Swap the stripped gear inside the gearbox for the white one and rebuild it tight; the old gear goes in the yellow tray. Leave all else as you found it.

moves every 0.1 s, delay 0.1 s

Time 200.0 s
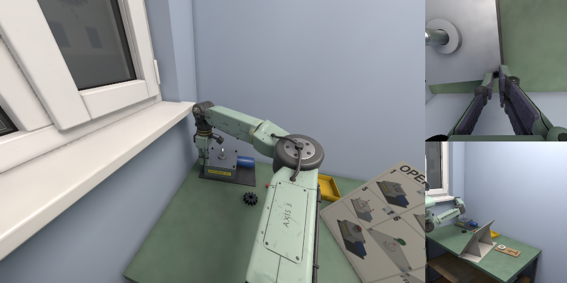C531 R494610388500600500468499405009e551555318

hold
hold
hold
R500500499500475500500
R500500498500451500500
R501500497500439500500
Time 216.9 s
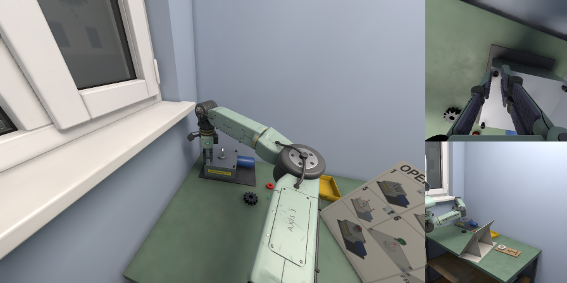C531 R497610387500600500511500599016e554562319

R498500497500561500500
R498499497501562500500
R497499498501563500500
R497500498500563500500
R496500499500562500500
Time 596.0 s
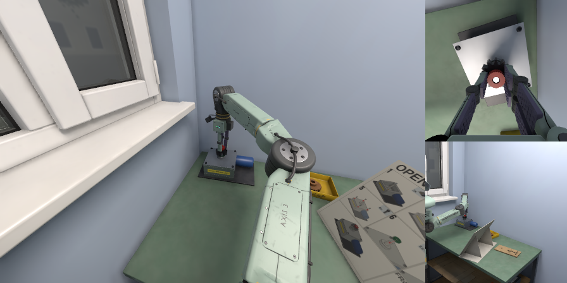C531 R514598401500600500558500582028e549559321

R500500499500561499500
R500500499500563499500
R500500499500562500500
R500500499500562500500
R500500499500561499500
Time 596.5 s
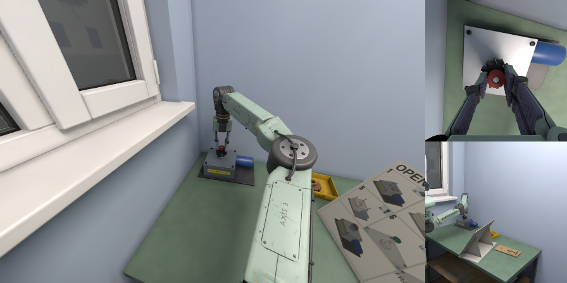C531 R514598402500600501599500483028e548556320

R500500499500561500500
R500500499500561500500
R500500499499562500500
R500500500499562500500e497498500
R500500500500561500500
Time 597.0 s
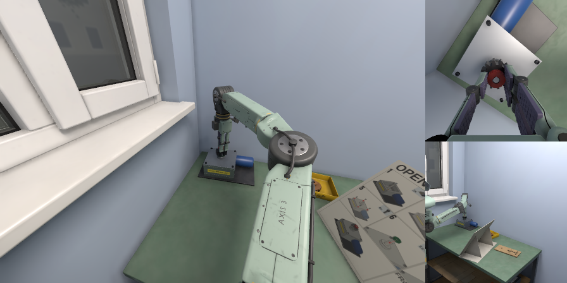C531 R514598401500600500530500405028e547553319

R500500500500563500500
R500500500500563500500
R500500500500558500500
R500500500500538500500
R500500500500515500510
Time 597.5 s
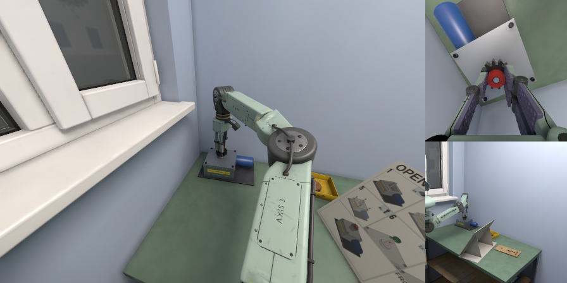C531 R514598401500600500431500428028e546550318

hold
R500500500500501500500
hold
hold
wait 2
R500500500500475500500
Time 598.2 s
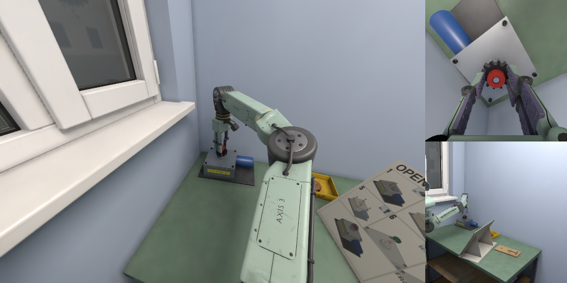C531 R514598401500600500426500433038e546550318

R500500500500451500500
R500500500500438500500
R500500500500438500500
R499500500500438500500
R499501500500438500500
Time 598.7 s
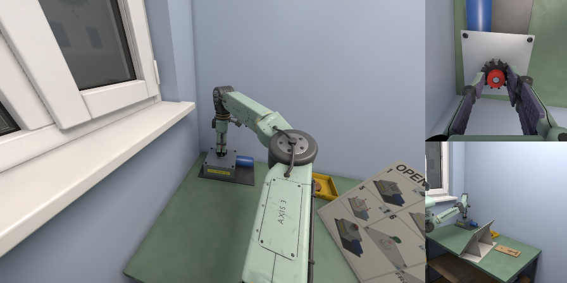C531 R514598401500600500495500400038e547552319

R500501500499439500500
R500500500500438500500
R500500500500438500500
R500500500500437500500
R500500500500438500500
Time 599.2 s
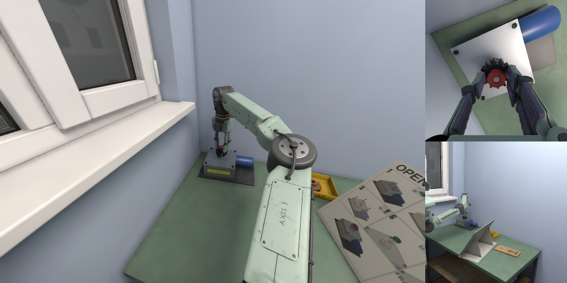C531 R514598401500600500587500451038e548555320

R500500500500437500500
R500500500500438500500
R500500500500437500500
R500500500500437500500
R500500499500439500500
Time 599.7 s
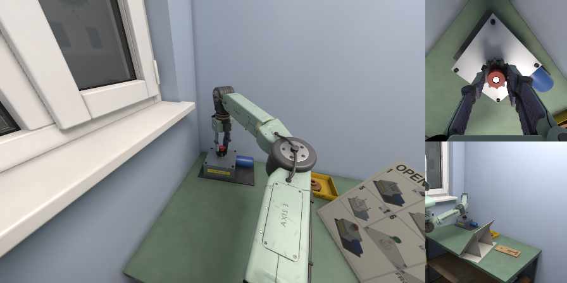C531 R514598401500600501582500558038e549558320

R500500500500439500500
R500500500500439500500
R500500500500439500500
R500500500500438500500
R500500500500438500500
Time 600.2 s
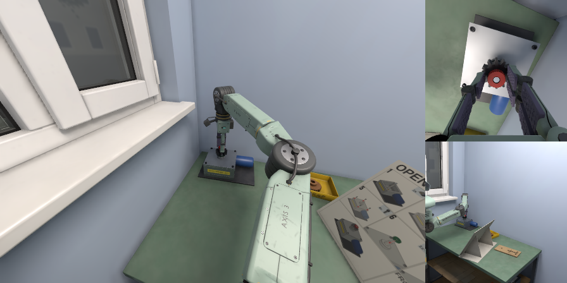C531 R514598401499600500485499599038e549560321

R500500500500439500500
R500500500500438500500
R500500500500439500500
R500500500500438500500
R500500501500442500462
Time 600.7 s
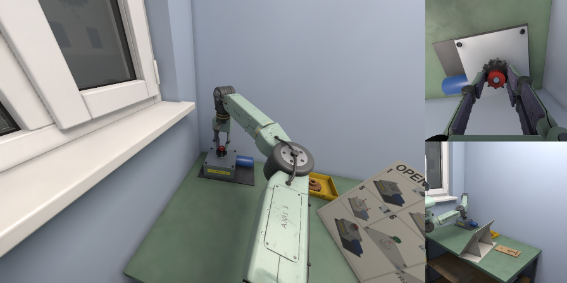C531 R514598401499600500405499530038e549562322

R500500500500462499500
R500501500500484499500
hold
R500500500
hold
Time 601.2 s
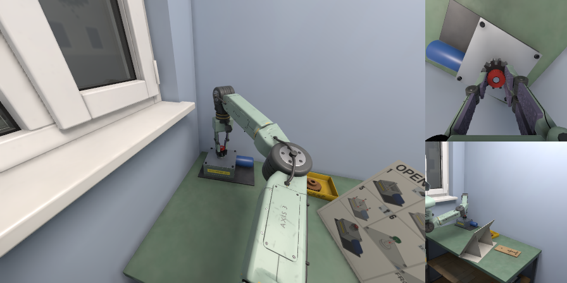C531 R514598401500600500404500473028e548562322

hold
R500500500500525500500
R500500500500549500500
R500500500500561500500
R500500500500561500500
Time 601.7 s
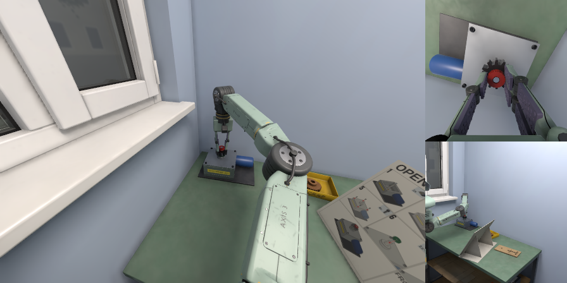C531 R514598401500600500400500497028e548562322

R500500500500562500500
R500500500500562500500
R500500500500561500500
R500500500500562500500
R500500500500561500500e501500499
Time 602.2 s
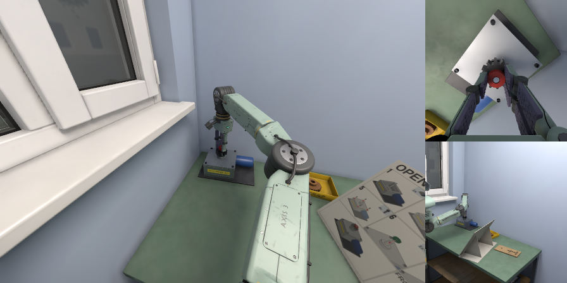C531 R514598401499600500463500593028e549560321

R500500500500562500500
R500500500500561499500
R500500500500562499500
R500500500500561500500
R500500500500562500500
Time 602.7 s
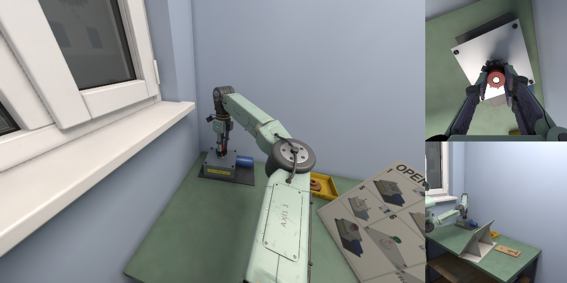C531 R514598401500600500566500575028e549559321

R500500500500561500500
R500500500500563500500
R500500500500563500500
R500500500500562500500
R500500500500563500500
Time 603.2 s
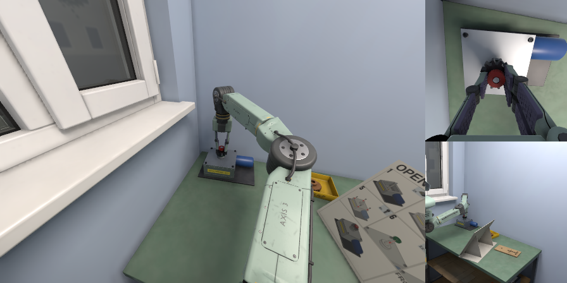C531 R514598402500600500599500485028e548556320

R500500500500561500500
R500500500500562500500
R500500500500561500500
R500500500500562500500
R500500500500562500500
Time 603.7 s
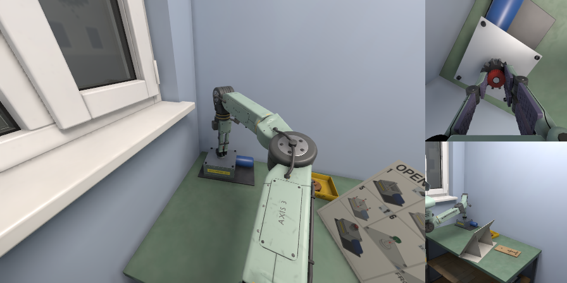C531 R514599402500600500519500402028e547553319

R500500500500562500500
R500500500500557500500
R500500500500538500500
R500500500500516500510
hold
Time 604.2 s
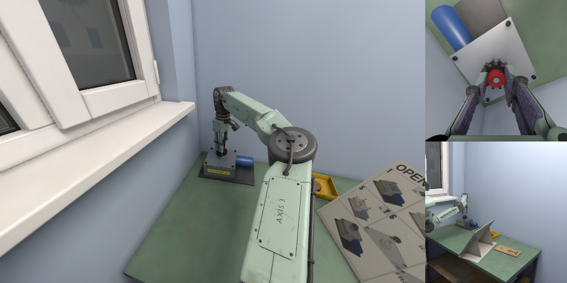C531 R514599401500600500431500428028e546550318

R500500500500501500500
hold
hold
hold
hold
R500500500500475500500
